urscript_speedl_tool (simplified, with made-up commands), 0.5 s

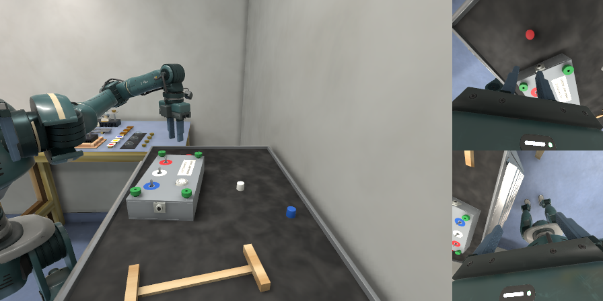R -386 156 313, 0 100 0, -71 0 -71, 110. L -167 260 778, 1 100 0, 77 0 -64, 35. Base. Camera 1457, 1 37 93, 100 -3 0

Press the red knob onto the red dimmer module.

right: speedl(in_tool([0.000, 0.000, 0.000, 0.00, 0.00, 0.00]), a=5)
right: rq_move(0)
left: speedl(in_tool([0.100, -0.007, 0.072, 0.02, 0.00, 0.14]), a=5)
left: rq_move(174)
set_base([0.000, 0.000, 0.000])
